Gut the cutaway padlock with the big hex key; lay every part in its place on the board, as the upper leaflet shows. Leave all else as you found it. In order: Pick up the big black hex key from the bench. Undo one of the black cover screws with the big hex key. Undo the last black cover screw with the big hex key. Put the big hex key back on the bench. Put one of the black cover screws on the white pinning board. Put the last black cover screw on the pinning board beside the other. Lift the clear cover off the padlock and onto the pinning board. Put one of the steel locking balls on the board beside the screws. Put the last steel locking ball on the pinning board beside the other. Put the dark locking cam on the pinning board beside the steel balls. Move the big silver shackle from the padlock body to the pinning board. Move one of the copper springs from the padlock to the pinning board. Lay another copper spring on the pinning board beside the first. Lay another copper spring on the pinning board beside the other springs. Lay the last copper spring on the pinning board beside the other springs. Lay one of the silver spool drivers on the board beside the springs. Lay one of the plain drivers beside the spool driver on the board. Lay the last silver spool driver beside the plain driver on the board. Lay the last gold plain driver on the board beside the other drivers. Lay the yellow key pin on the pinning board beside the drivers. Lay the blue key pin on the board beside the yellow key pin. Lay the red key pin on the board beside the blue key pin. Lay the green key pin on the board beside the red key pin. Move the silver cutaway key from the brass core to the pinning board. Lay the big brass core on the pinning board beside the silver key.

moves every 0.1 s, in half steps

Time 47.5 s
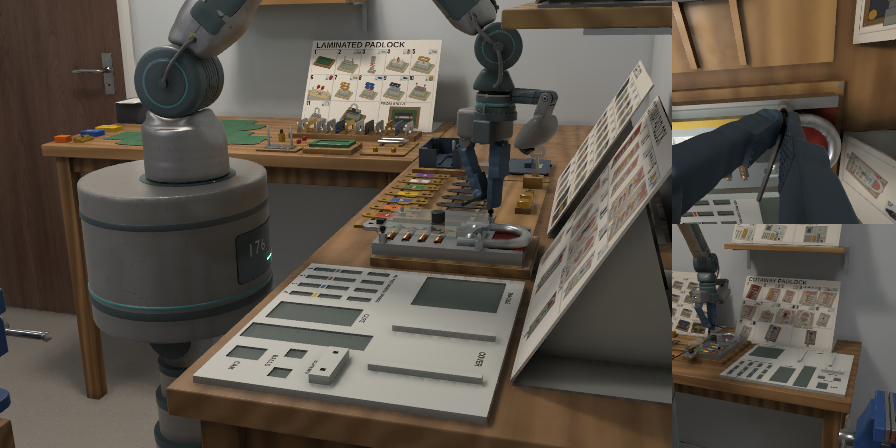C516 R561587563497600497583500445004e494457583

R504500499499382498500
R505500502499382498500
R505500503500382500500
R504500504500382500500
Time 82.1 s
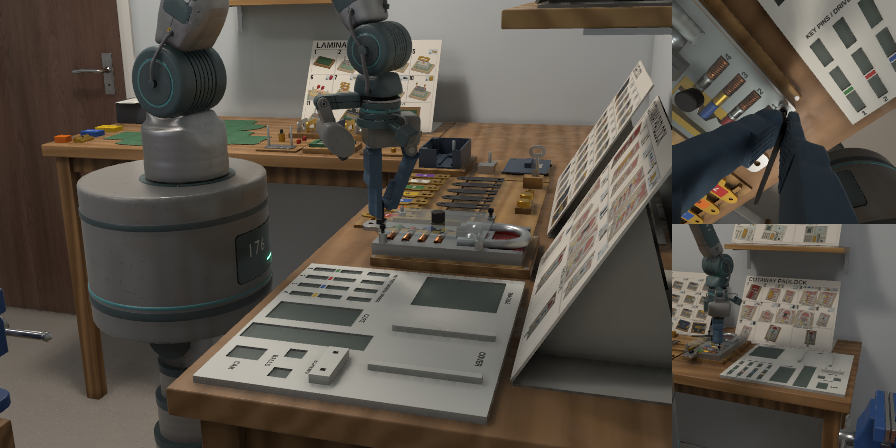C516 R514584548499600504401500488004e467442575

R505498505502616500500
R504498502500614502500
R504498501501614502500
R506498499500616500500
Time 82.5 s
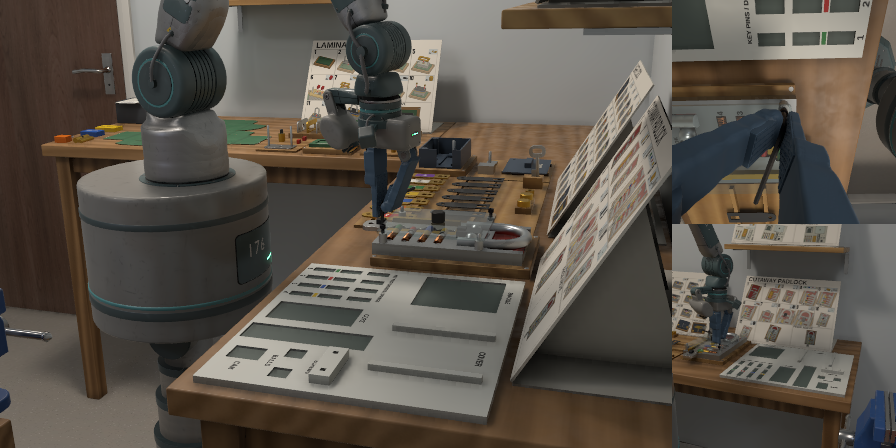C516 R515585548502600504427499569004e467442575

R504498499500616500500
R502498497500616500500
R502498494500616500500
R501498494500616500500
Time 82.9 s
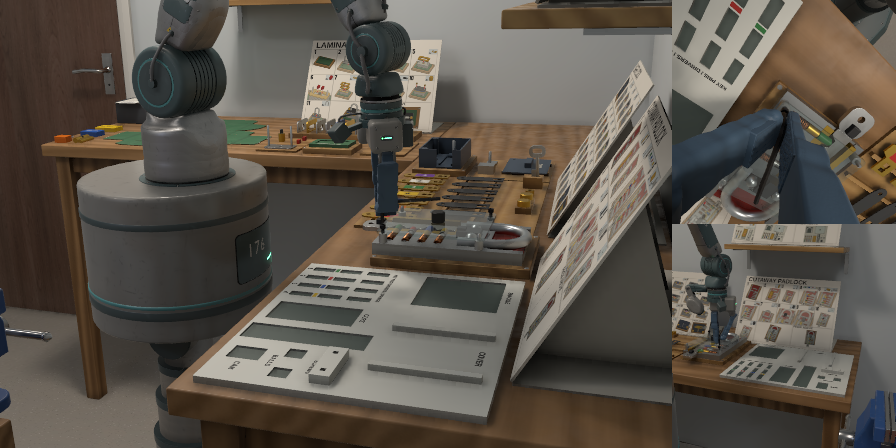C516 R516585547503600501507499600004e467442576

R498498494500616500500
R496498495500616500500
R495496496500616500500
R496496495500616500500
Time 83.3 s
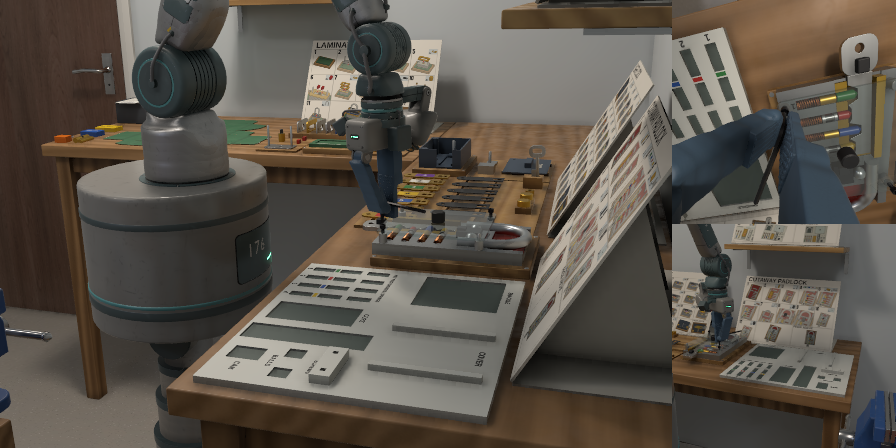C516 R516585546502600498581499558004e467442576

R494498495498616499500
R492498499498616499500
R492498500500616500500
R492498500500616500500
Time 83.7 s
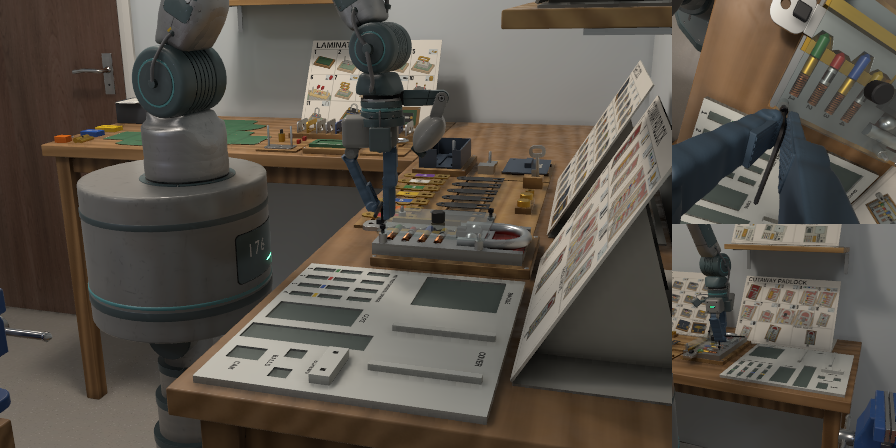C516 R515584545500600496597499474004e468442576

R490498502500616502500
R491498505501616502500
R494498505500616500500
R494498505500608500500
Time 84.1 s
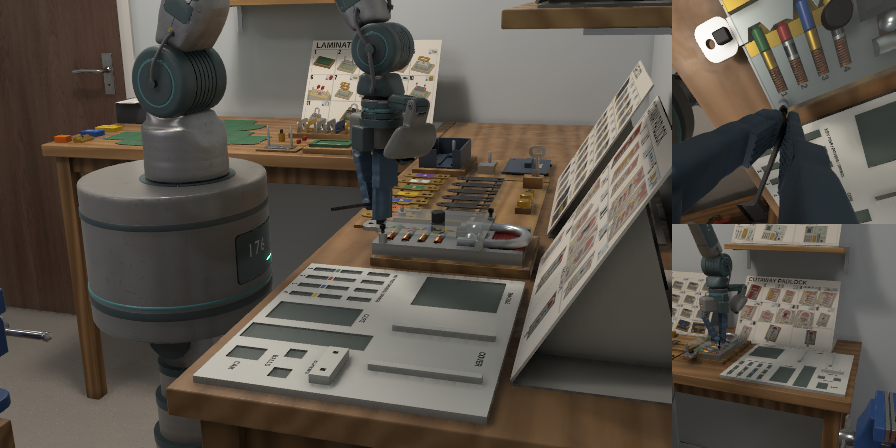C516 R514585545497600499542500409004e468442576

R496500505500566500500
R498504501500524500500
R500508502
R500510502
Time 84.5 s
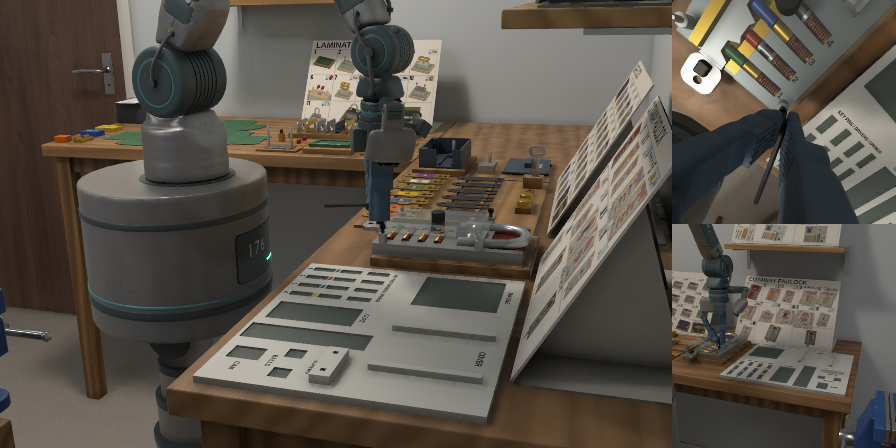C516 R513586546496600500512500401004e469443575

R500510502
hold
hold
R498502502
R498496502
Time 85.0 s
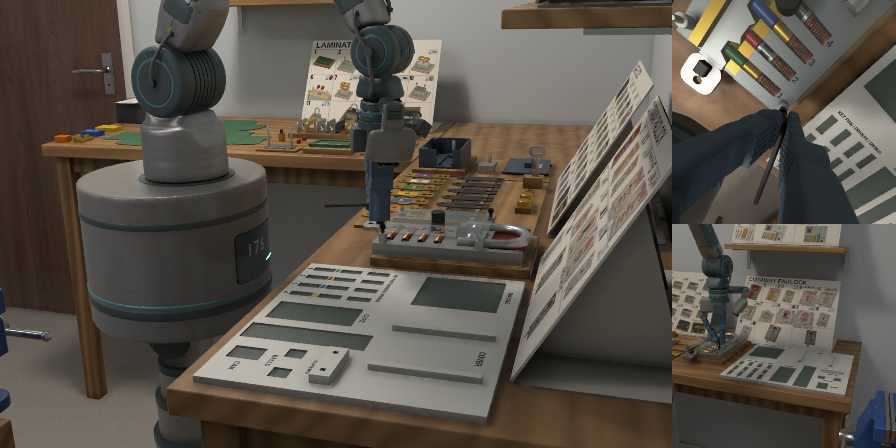C516 R513586546496600500512500401004e469443575

R498494502
hold
hold
hold
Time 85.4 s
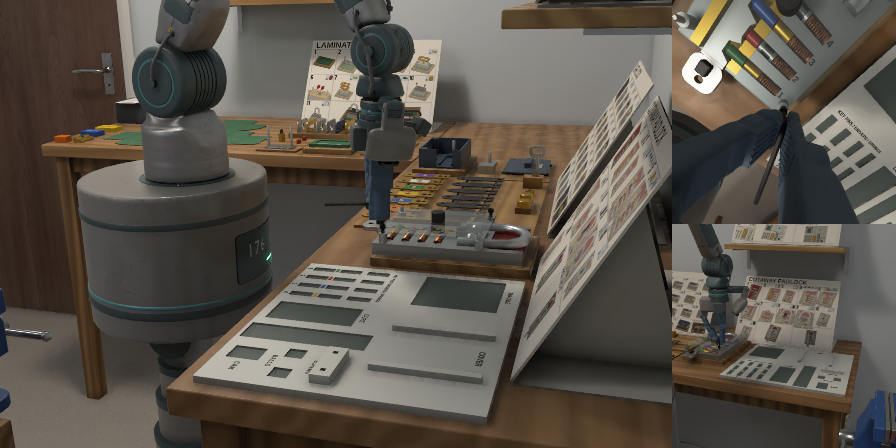C516 R513585546496600500512500401004e468443575

R500504502
R500510502
R500508502
hold
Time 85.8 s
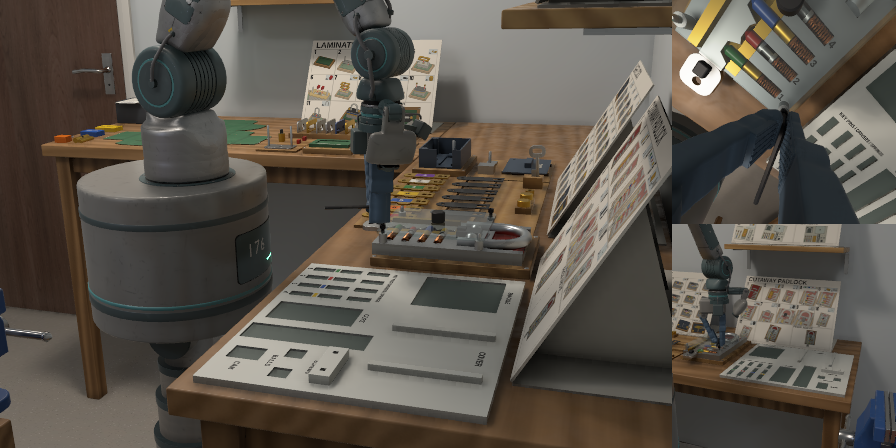C516 R513586546496600500513500401004e469443575

hold
R500500498498452500500
R503500496498404500500
R505500497500384500500
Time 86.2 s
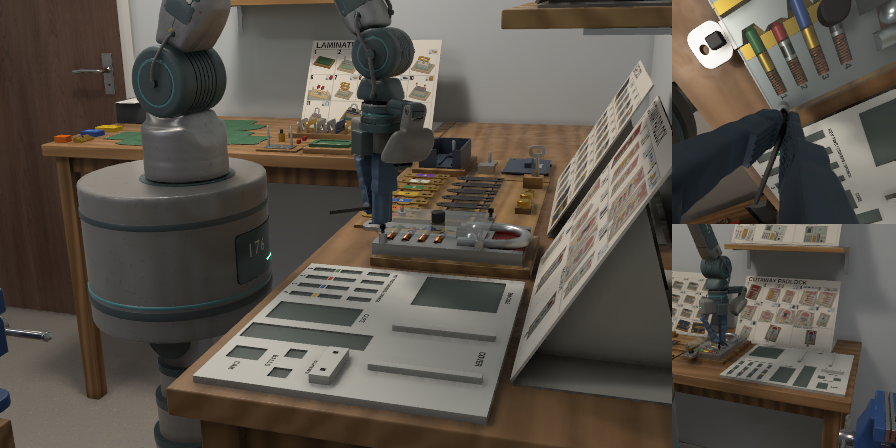C516 R514586545497600498555500417004e469443575

R505500498500382500500
R506500500498382499500
R506500501499384498500
R505500502500384500500
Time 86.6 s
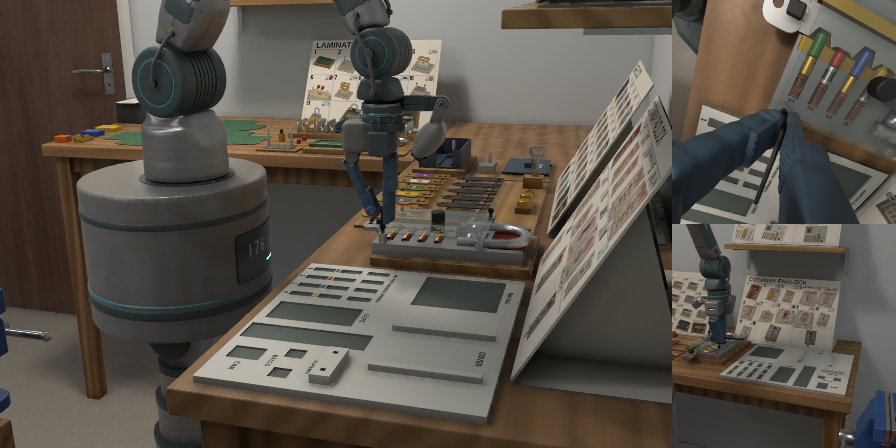C516 R515586545500600496599500490004e469443575

R505500503500382500500
R504500504500382500500
R503500505500382500500
R501500507500384500500
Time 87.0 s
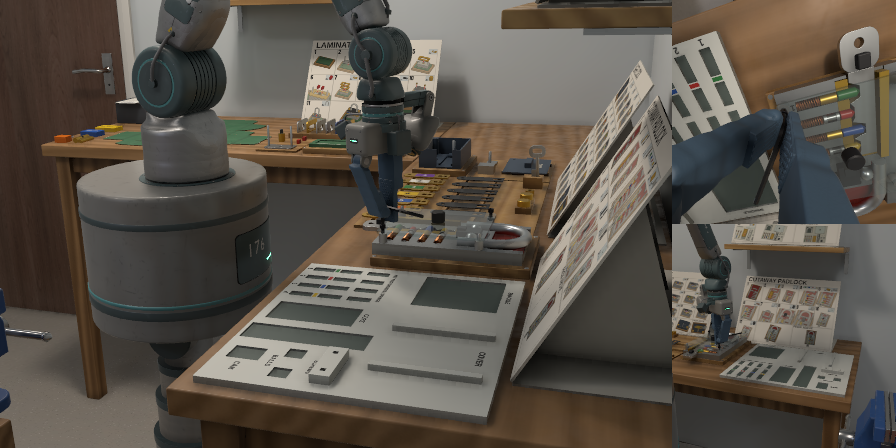C516 R516586546502600498571500570004e469443575

R499500507498384499500
R498500507499382498500
R497500508500382500500
R496500507500382500500
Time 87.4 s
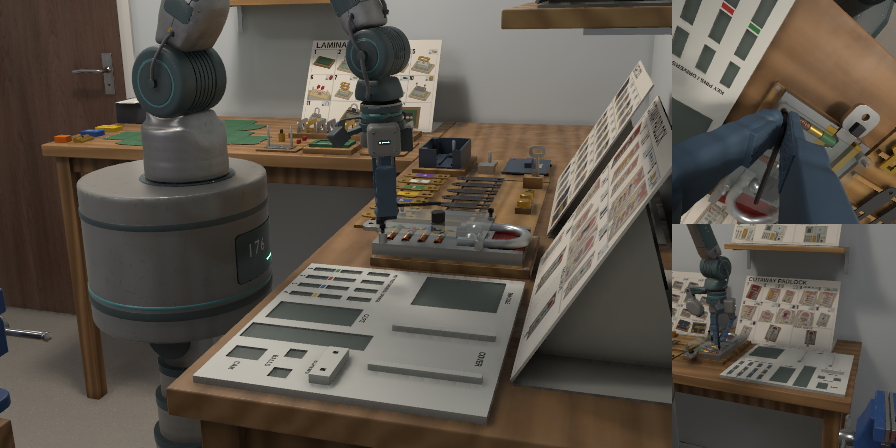C516 R516586548504600501491499600004e468443575

R494500506500382500500
R493500505500384500500
R492500503500384500500
R492500501498382499500
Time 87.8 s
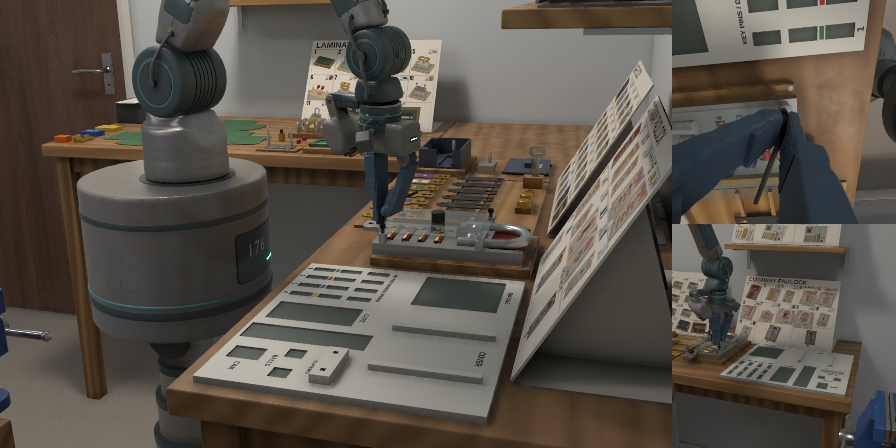C516 R515586549502600504418499557004e468443575

R492500499499382498500
R493500499498382501500
R491500498498382501500
R492500496500382498500
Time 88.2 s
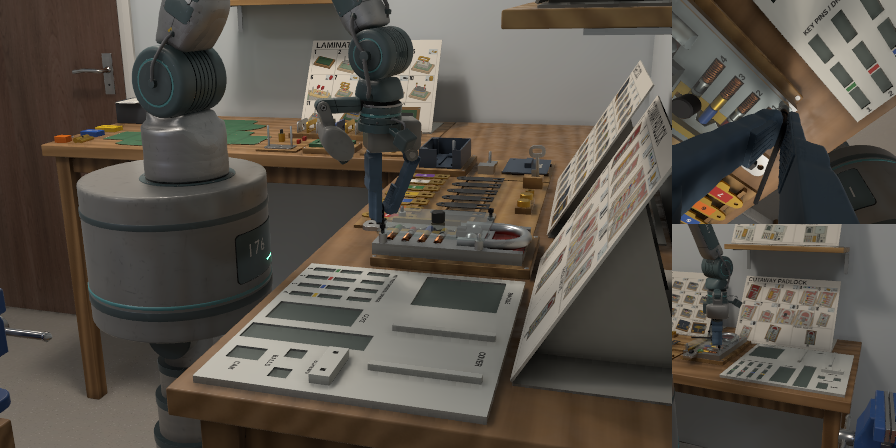C516 R514586548498600504404499472004e469443575

R495500495500392498500
R497500497498432499500
R498500499
R497496500500496500500
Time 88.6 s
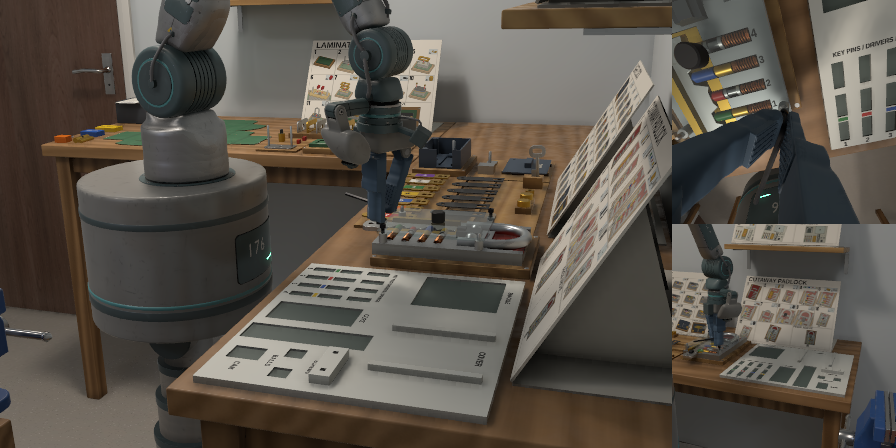C516 R513586548497600503423500436004e469443575

R499492502
R499488502
R499488502
R499492502
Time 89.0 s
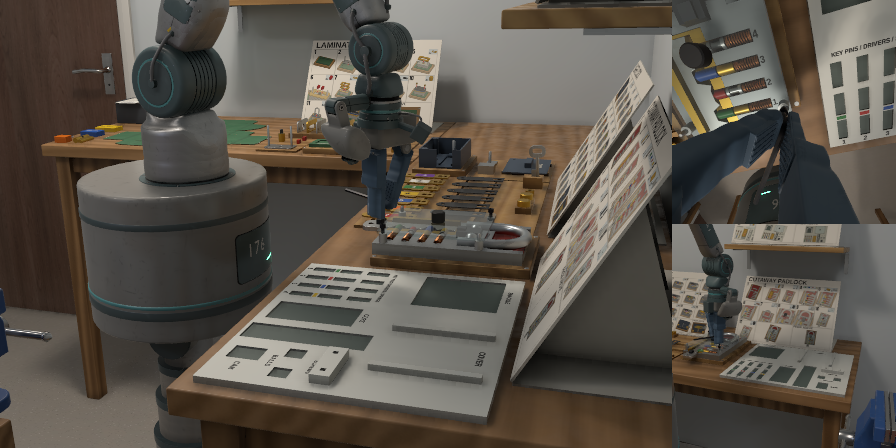C516 R513585548497600503423500436004e468442575

hold
hold
R525480508500514500500
R554464517500528497500
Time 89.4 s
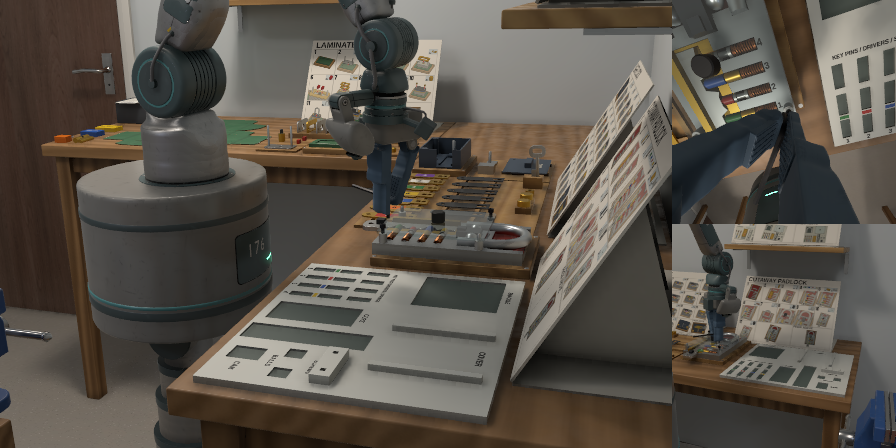C516 R517582548498600503419500442004e468442576

R577474525500538497500
R587494528501546496500
R592504528501548494500
R591504526501548494500
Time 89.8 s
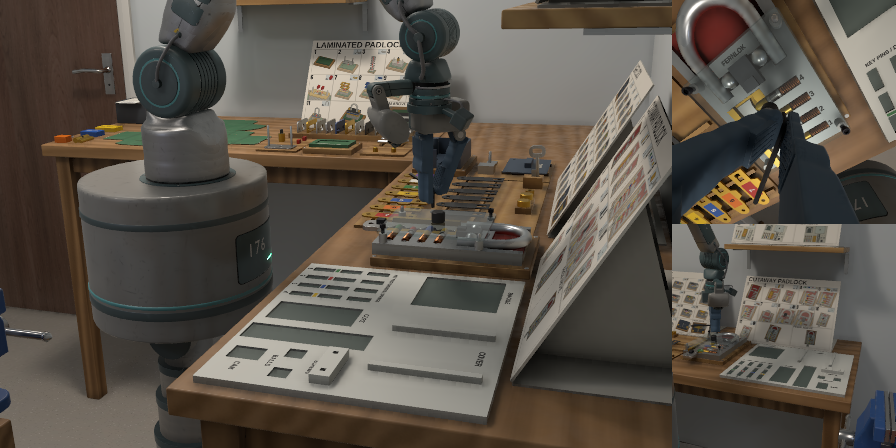C516 R537581554501600503404502472004e475445578

R590502527500548494500
R592502527500548494500
R593502526499548494500
R591502526498548494500
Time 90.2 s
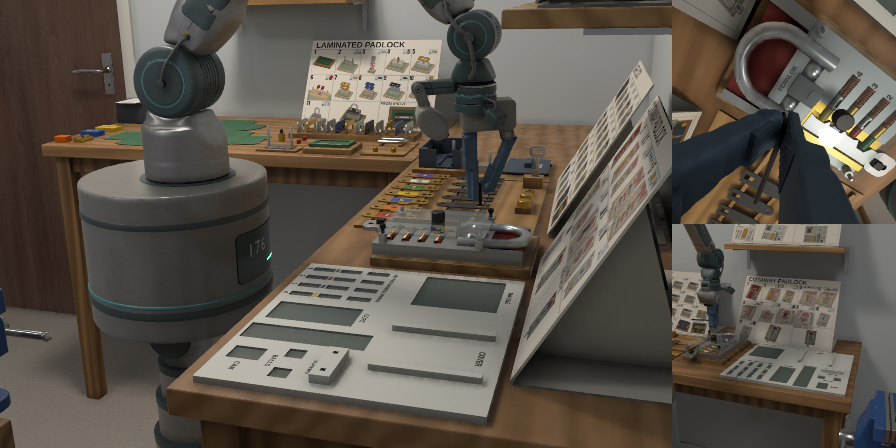C516 R557582560505600501400505509004e486451580

R591502527498548494500
R590504525497548494500
R578510511497556495500
R561518495496568493500
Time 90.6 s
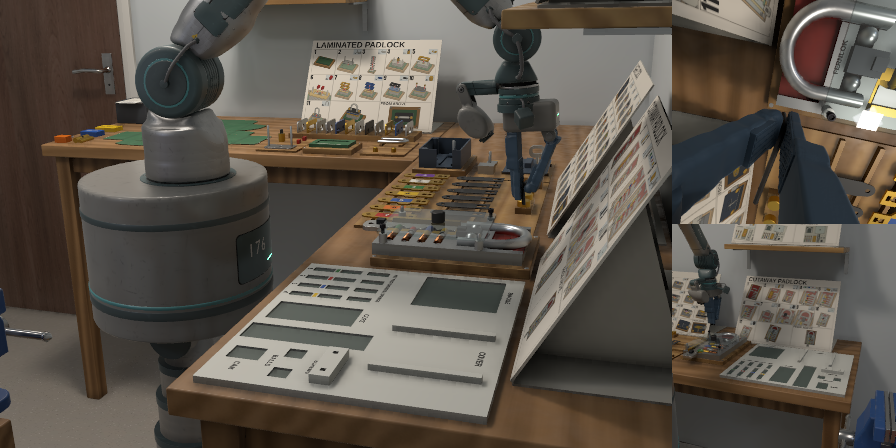C516 R576584563507600495412508548004e497459583

R542522481495578494500
R525526472492584495500
R516528467492588497500
R514530465491588498500
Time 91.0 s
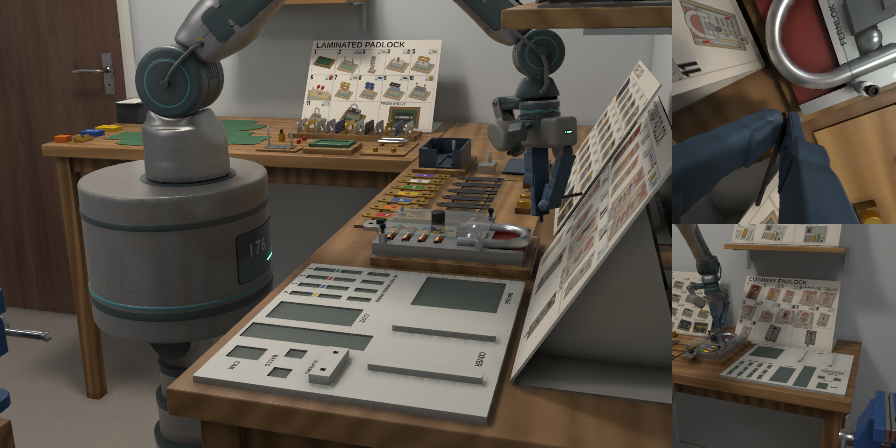C516 R582591557503599486459514590004e504467583

R512530463493588500500
R511528466493580502500
R506516479494550501500
hold
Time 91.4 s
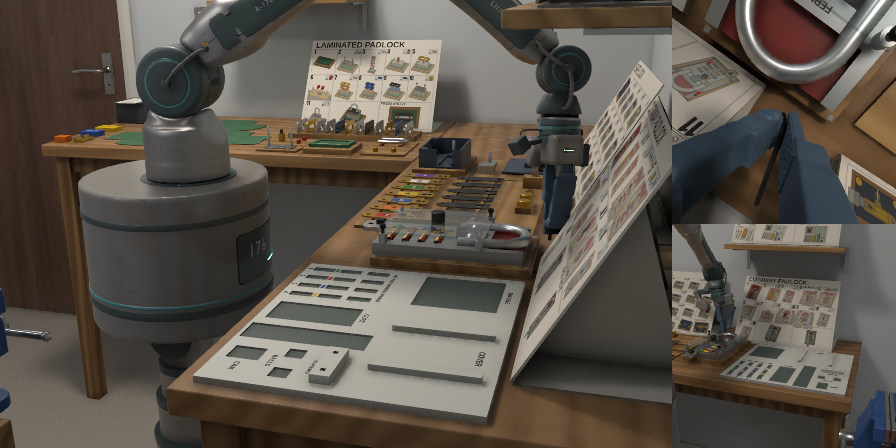C516 R584596551494598482504518598004e511476581

R496496500
R496496500500500498500
hold
hold
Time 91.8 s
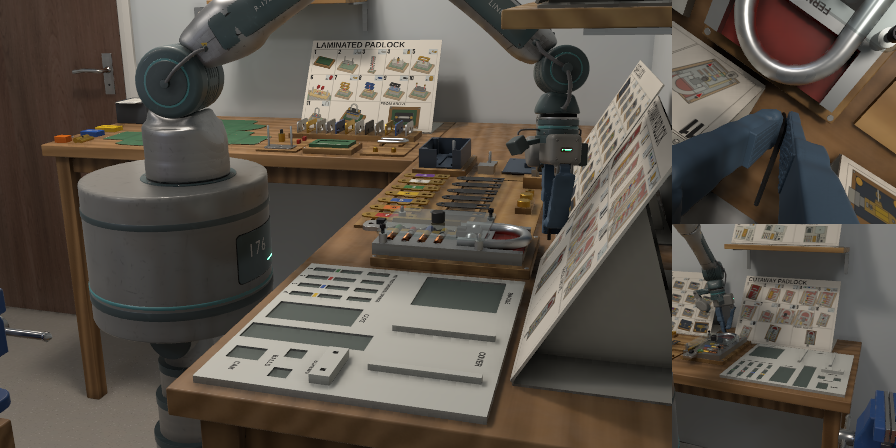C516 R584596551495598482504518598004e511476581

R504508500
R508520498
R510524496
R508520496
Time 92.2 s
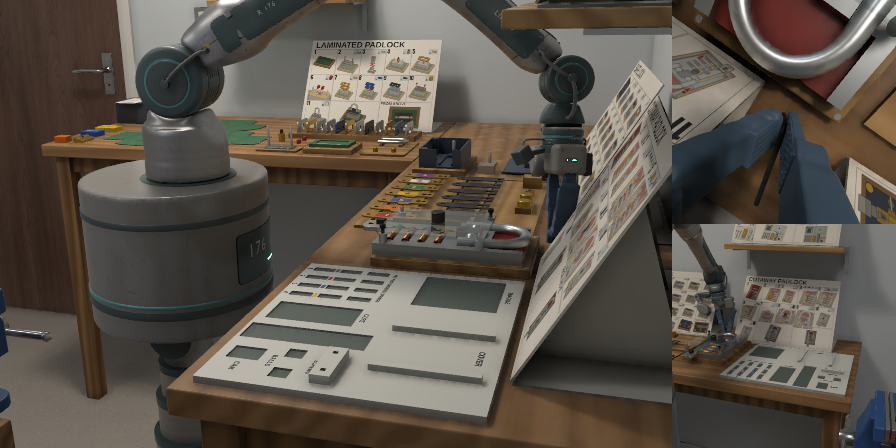C516 R586600551495598482504518598004e513479580

R504510498
hold
hold
hold
R498498500500500500514
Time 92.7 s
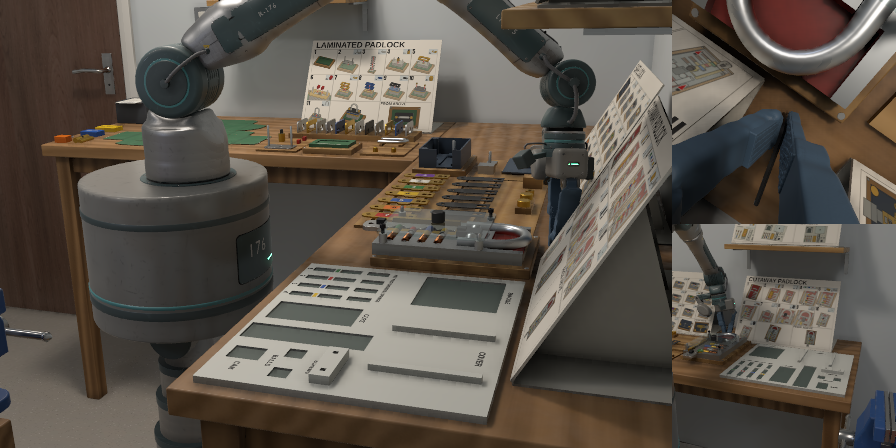C516 R586601551495598482504518598004e514480580

R498498500500500500506
hold
hold
hold
hold
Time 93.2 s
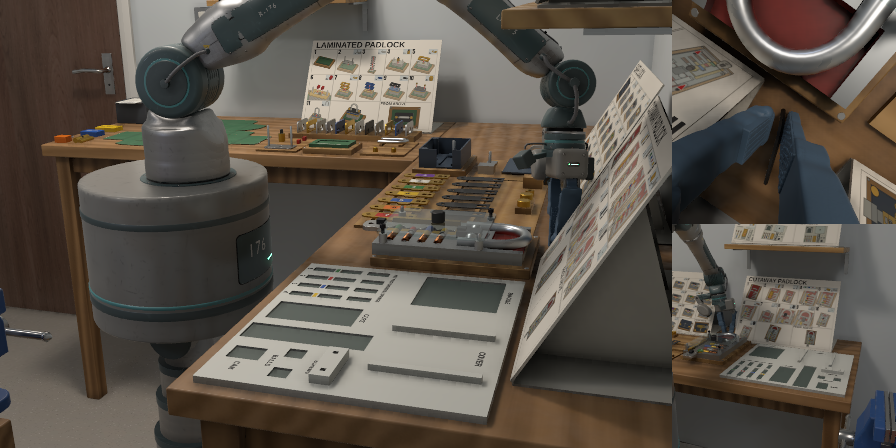C516 R586601551495598482504518598012e514481580

R498498506
R499498514
R499500522
R499504524
